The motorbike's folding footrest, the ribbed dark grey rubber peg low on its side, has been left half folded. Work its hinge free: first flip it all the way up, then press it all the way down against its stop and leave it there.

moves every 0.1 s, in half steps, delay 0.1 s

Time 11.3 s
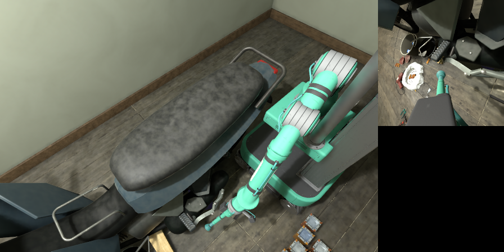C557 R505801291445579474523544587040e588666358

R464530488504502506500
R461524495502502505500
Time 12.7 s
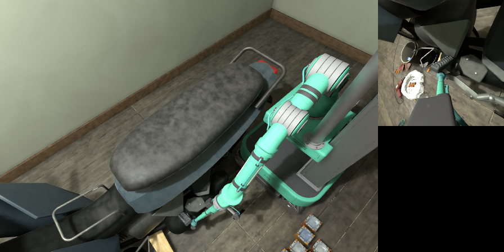C557 R488796299442578477523543588040e580665362

R496488507
R499494504
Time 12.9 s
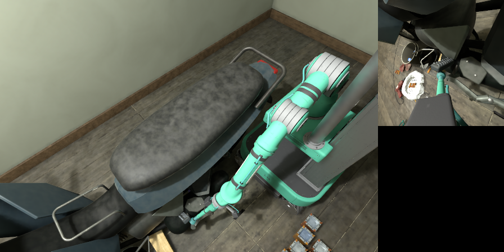C557 R487795299442578477523543588040e580664362

hold
hold
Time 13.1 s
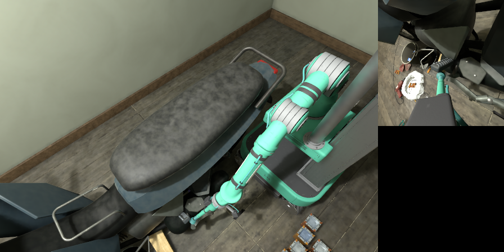C557 R487795300442578477523543588040e580664362

R511490498
R522482497502500501500
R527468501504500501500
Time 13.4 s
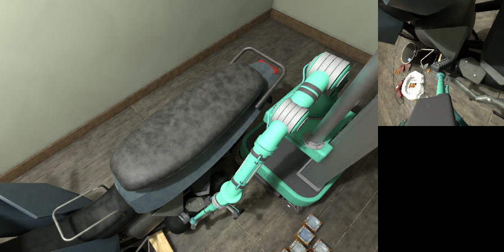C557 R489793299441578477523543588040e581662362

R523454508504502499500
R501446515504502499500
